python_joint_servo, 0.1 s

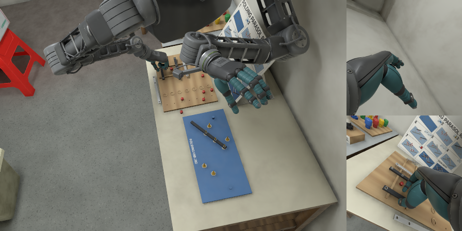R joints -48 41 -79 105 -81 -39 61, -210 -43 42, 0 0 -100, 43 90 0, 12, tips 15 28 124, 15 66 126, 7 44 74, -10 40 66. L joints 53 -6 -80 111 -43 -104 65, 446 -154 505, 84 0 -55, -55 0 -84, 96, tips 15 12 123, 21 -106 124, 4 -106 125, -13 -107 122. Torso joints 535. Base. Camera 702 -471 1048, -52 25 -82, 57 82 -11
right.servo_j([-0.839, 0.722, -1.373, 1.828, -1.419, -0.682, 1.068])
right.gripper.move(0.012)
right.move_thumb(0.015, 0.028, 0.124)
right.move_index(0.015, 0.066, 0.126)
right.move_middle(0.007, 0.044, 0.074)
right.move_ring(-0.010, 0.040, 0.066)
left.servo_j([0.923, -0.106, -1.403, 1.940, -0.743, -1.811, 1.128])
left.gripper.move(0.096)
left.move_thumb(0.015, 0.012, 0.123)
left.move_index(0.021, -0.106, 0.124)
left.move_middle(0.004, -0.106, 0.125)
left.move_ring(-0.013, -0.107, 0.122)
torso.move(0.535)
base.move(0.000, 0.000, 0.000)

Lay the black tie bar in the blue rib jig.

right.servo_j([-0.827, 0.710, -1.370, 1.800, -1.428, -0.672, 1.090])
right.gripper.move(0.011)
right.move_index(0.014, 0.065, 0.126)
right.move_middle(0.006, 0.044, 0.074)
